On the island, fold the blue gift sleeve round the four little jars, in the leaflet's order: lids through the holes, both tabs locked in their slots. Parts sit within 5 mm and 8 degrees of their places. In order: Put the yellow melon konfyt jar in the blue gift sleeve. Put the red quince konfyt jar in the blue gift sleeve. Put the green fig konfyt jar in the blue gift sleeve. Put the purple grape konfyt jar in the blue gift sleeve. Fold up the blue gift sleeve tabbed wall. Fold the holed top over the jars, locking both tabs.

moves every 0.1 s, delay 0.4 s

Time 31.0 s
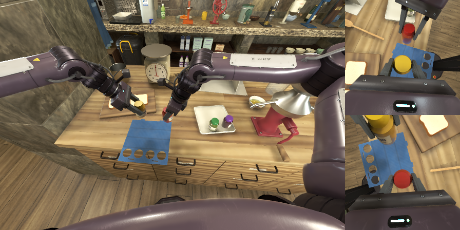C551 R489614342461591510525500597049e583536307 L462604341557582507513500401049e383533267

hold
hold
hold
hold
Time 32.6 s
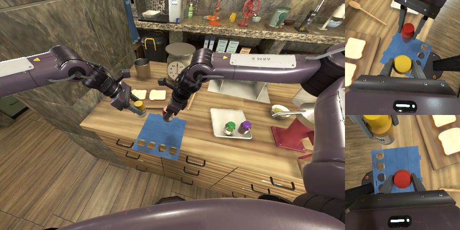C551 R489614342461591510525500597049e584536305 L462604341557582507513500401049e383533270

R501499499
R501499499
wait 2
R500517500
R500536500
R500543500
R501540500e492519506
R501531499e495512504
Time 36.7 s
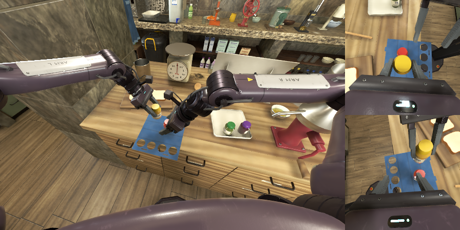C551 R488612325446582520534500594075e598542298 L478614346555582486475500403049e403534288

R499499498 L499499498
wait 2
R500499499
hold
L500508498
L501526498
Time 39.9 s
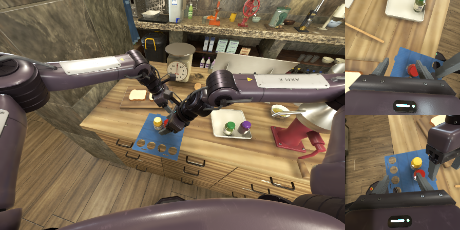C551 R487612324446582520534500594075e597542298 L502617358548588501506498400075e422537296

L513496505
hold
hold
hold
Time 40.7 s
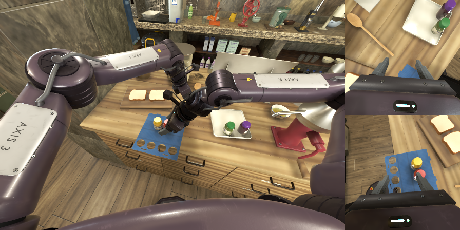C551 R487612324446582520534500594075e597542299 L518613367539591511528500404075e444538299

hold
hold
hold
B500500499
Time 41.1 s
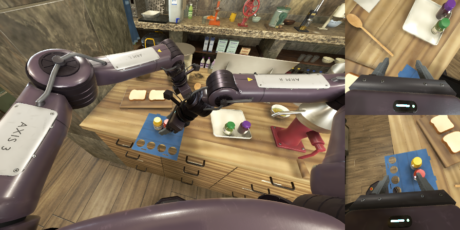C551 R487612324446582520534500594075e597542298 L518614367539591511528500404075e444538299

B498496491
B495489476
B492482460
L505499497 B489476447
B487472438
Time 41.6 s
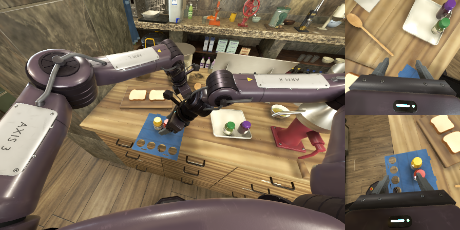C551 R487612324446582520534500594075e598542298 L519614367540591511528500404075e445538299

B487471435
B487472437
B488475444
B490480455
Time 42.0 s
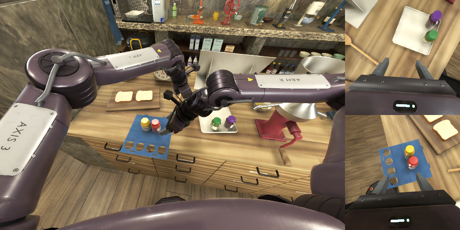C552 R488612324446582520534500594075e602542295 L519614366540591511528500404075e449538299

B494487469
B498494486
hold
hold
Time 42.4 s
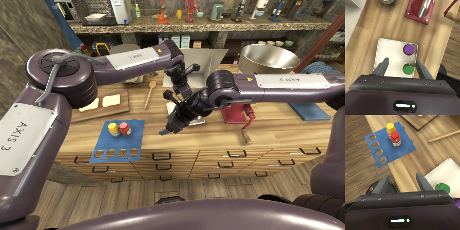C551 R486612324446582520534500594075e597542297 L518614367539591511528500404075e444538299

hold
hold
hold
hold
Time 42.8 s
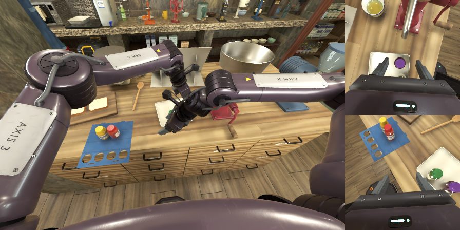C551 R486612325446582520534500594075e596542299 L518614367539591511528500404075e443538299

hold
hold
hold
L497499498
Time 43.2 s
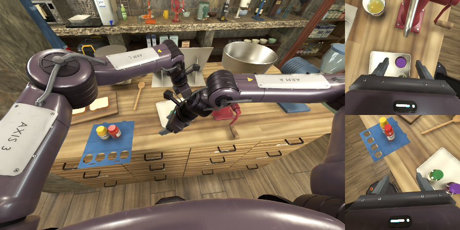C551 R487612324446582520534500594075e597542298 L519614367539591511528500404075e444538299

L497499497
hold
L498499498
hold
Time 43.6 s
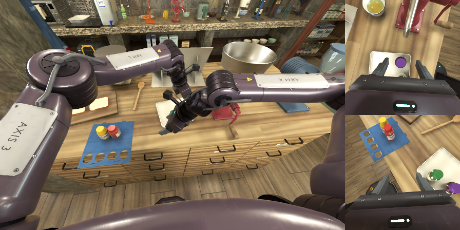C551 R487612324446582520534500594075e597542298 L518614367539591511528500404075e444538299

hold
hold
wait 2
L498499498
hold
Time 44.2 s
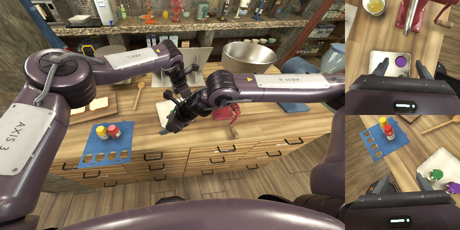C551 R487612324446582520534500594075e597542299 L518614367539591511528500404075e443538299

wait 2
L498517499
L497536500500499501500
L497543500
L498540500
L499531499
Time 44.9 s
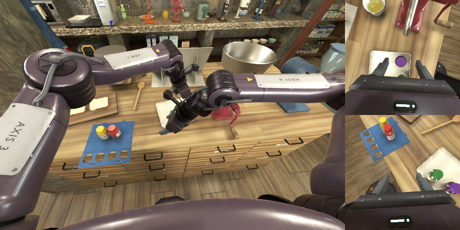C551 R487612324446582520534500594075e597542299 L517614367540591511528500404075e443539299

L498521498
L498512498
L499507498
hold
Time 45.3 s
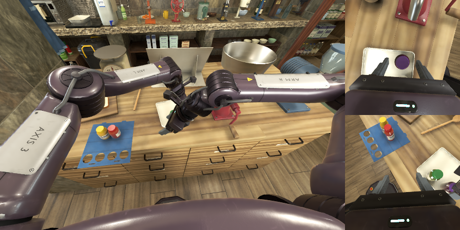C551 R487612324446582520534500594075e597542298 L517633367539592511528500404075e445549300

L499500498
L499499498501500500460
L499499498501500500460
L498499498500500500460
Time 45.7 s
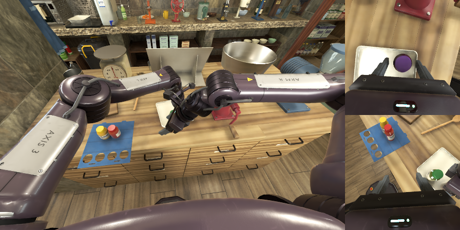C551 R487612324446582520534500594075e597542299 L517638368539592511528500404075e446552300

hold
L499499498500500500460
L499499498500500500460
L499495498500500499490
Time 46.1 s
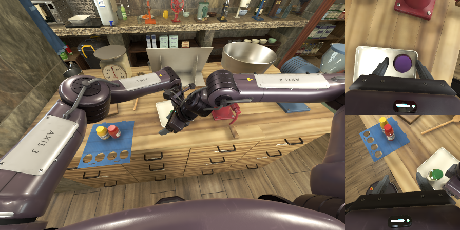C551 R487612324446582520534500594075e597542299 L517638367539592512528501404071e445552300

L499477498500500499490
L499457499500500500490
L497448498e499469497
L493450495
